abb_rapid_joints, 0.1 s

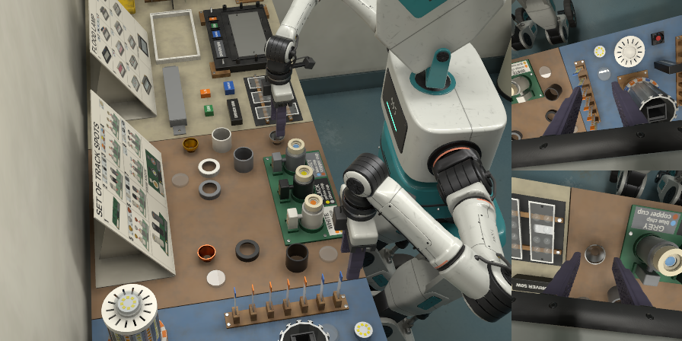R joints 116 55 -118 121 -80 77 -124, 385 -239 75, -1 0 -100, -9 100 0, 58. L joints 146 78 -110 117 -63 115 -137, 311 370 267, 0 0 -100, 0 100 0, 55. Torso joints 279. Base. Camera 571 1162 1422, -6 -67 -74, -100 9 0
T_ROB_R: MoveAbsJ [115.5,55.3,-118.0,120.6,-80.4,77.3,-124.4], vmax, fine, tool0;
T_ROB_R: g_MoveTo 58.1;
T_ROB_L: MoveAbsJ [145.7,77.8,-109.9,116.6,-62.9,115.1,-137.3], vmax, fine, tool0;
T_ROB_L: g_MoveTo 54.7;
Set_torso [278.6];
Set_base [0.0,0.0,0.0];

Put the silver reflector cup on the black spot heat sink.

T_ROB_R: MoveAbsJ [113.1,55.3,-119.3,120.6,-83.7,75.1,-123.9], vmax, fine, tool0;
